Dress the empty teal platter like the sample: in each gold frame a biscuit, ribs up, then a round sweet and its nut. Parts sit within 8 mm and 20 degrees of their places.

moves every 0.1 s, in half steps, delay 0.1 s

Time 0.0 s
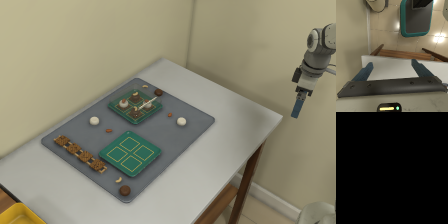C541 R619685488500600501456501410110e624574412

hold
B503500498
B510500494
B520500488
B529499479
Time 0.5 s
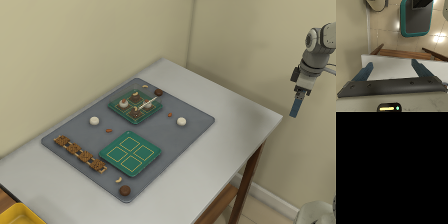C541 R617685490500600501455501410110e620574414

B538499471
B545499465
R501500501 B550498461
B552498457
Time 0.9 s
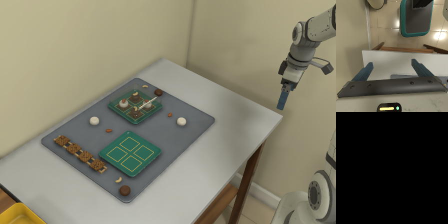C541 R608685499500600501450501413110e608574423

B553497456
B550497458
B546497462
B539496468
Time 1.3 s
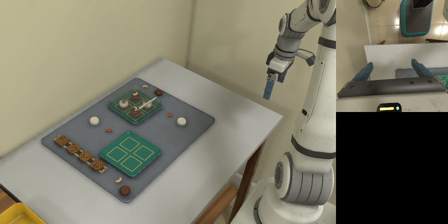C541 R602685511500600500443501418110e594574434

B530496476
R500500500 B520495485
R500500497
hold
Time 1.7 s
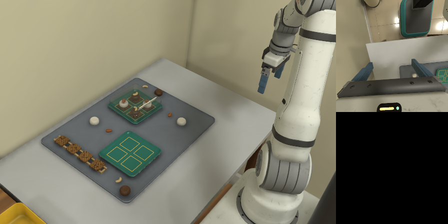C541 R600685516500600500438501421110e589574440

hold
hold
R499500501
hold
